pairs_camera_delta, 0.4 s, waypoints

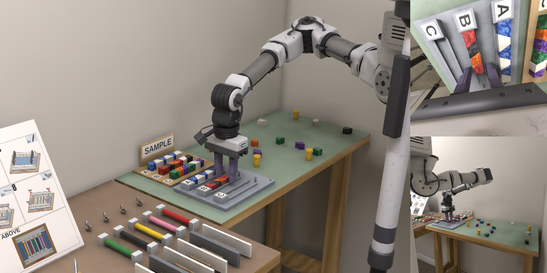R 55 106 1568, 0 92 40, -76 -25 59, 35. Base. Camera 701, 1 -93 -36

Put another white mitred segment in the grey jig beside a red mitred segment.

position x=+2 y=-20 z=+0 rotation rx=+0.2 ry=+0.7 rz=+1.0 | base forward=+0 left=+0 turn_left=+0.0
